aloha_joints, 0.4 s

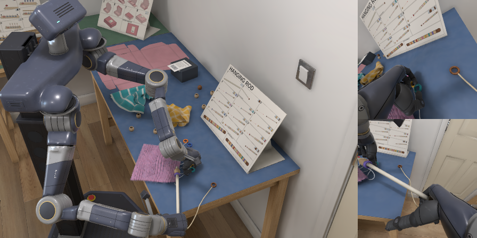R joints 88 43 -80 79 83 -64 -29, 464 -340 777, -3 42 -90, 97 23 7, 36, tips 60 -13 115, 21 42 62, 5 33 87, -10 37 59, -15 24 69. L joints -24 77 -103 44 61 -95 132, 511 -85 795, 0 -2 -100, -53 -85 2, 9, tips 18 -29 107, 18 -63 108, 6 -44 67, -10 -41 59, -21 -40 54. Torso joints 543. Base. Camera 560 -1169 1953, -7 77 -63, 100 7 -2
[-0.422, 1.341, -1.795, 0.772, 1.072, -1.649, 2.298, 0.09, 0.018, -0.029, 0.107, 0.018, -0.063, 0.108, 0.006, -0.044, 0.067, -0.010, -0.041, 0.059, -0.021, -0.040, 0.054, 1.539, 0.745, -1.388, 1.387, 1.451, -1.110, -0.512, 0.37, 0.060, -0.013, 0.115, 0.021, 0.042, 0.062, 0.005, 0.033, 0.087, -0.010, 0.037, 0.059, -0.015, 0.024, 0.069, 0.543, 0.000, 0.000, 0.000]

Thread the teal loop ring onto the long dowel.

[-0.214, 1.384, -1.749, 1.069, 1.106, -1.561, 2.437, 0.00, 0.018, -0.031, 0.105, 0.019, -0.059, 0.107, 0.006, -0.045, 0.065, -0.010, -0.041, 0.058, -0.021, -0.041, 0.052, 1.537, 0.750, -1.385, 1.391, 1.453, -1.112, -0.505, 0.37, 0.060, -0.013, 0.116, 0.021, 0.042, 0.062, 0.005, 0.033, 0.088, -0.011, 0.040, 0.057, -0.013, 0.024, 0.068, 0.541, 0.000, 0.000, 0.000]
